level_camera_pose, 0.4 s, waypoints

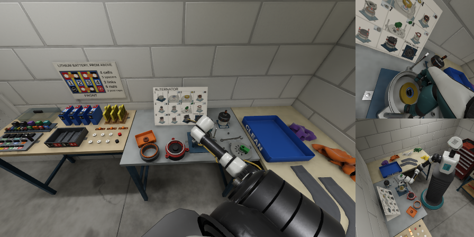R 167 649 573, 0 100 0, 40 0 92, 44, tips 15 6 125, 15 88 125, 6 44 74, -10 40 63, -21 39 59. Base. Head -37 41. Camera 733, 0 66 75, 100 0 0
R542662393500600500540500592044t500500500i500500500m500500500r500500500l500500500 B500500500 E500500

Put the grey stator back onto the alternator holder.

R542658393500600500540500592045r500500503
